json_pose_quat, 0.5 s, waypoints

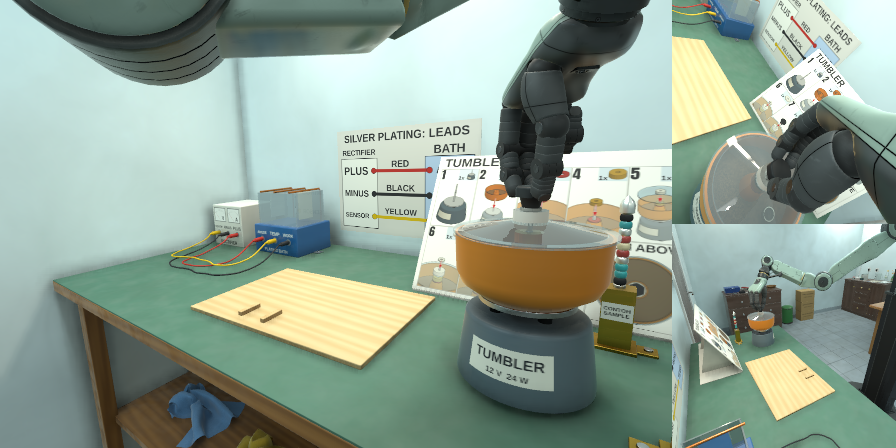R 751 -148 238, 0 0 -100, 69 72 0, 22, tips 19 36 148, 31 76 150, 8 77 150, -13 49 72. Camera 334 -336 272, 59 79 -18, 79 -61 -4
{"arm": {"position": [0.751, -0.148, 0.238], "rotation": [0.002, -0.373, -0.928, 0.001], "gripper": 0.022, "thumb": [0.019, 0.036, 0.148], "index": [0.031, 0.076, 0.150], "middle": [0.008, 0.077, 0.150], "ring": [-0.013, 0.049, 0.072]}}

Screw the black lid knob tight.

{"arm": {"position": [0.751, -0.147, 0.238], "rotation": [-0.001, -0.686, -0.727, -0.001], "gripper": 0.007, "thumb": [0.020, 0.048, 0.145], "index": [0.030, 0.069, 0.149], "middle": [0.008, 0.072, 0.148], "ring": [-0.013, 0.051, 0.068]}}
